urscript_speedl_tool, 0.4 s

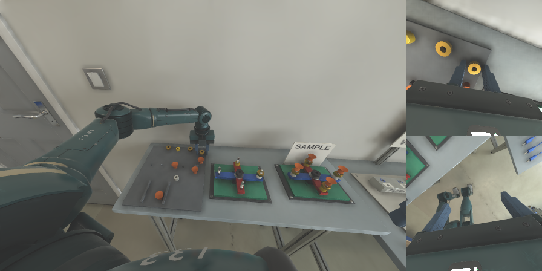R 380 243 70, 0 100 0, 91 0 -42, 110. L -6 479 492, -1 100 0, 100 1 2, 36. Base. Camera 501, 0 61 80, 100 0 0

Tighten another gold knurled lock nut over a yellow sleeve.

speedl(in_tool([0.000, 0.000, 0.000, 0.00, 0.00, 0.00]), a=5) # right
rq_move(0) # right
speedl(in_tool([0.000, 0.000, 0.000, 0.00, 0.00, 0.00]), a=5) # left
rq_move(255) # left
set_base([0.000, 0.000, 0.000])
